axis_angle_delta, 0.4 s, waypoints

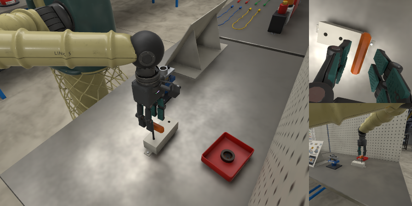R 738 -343 1002, 0 0 -100, -3 -100 0, 44. Base. Camera 1015 -677 1458, -46 58 -67, 82 57 -6

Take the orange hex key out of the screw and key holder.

position: 0.0 0.0 -3.6; rotation: 0.69 -0.70 -0.21 0.1
base: 0.0 0.0 0.0
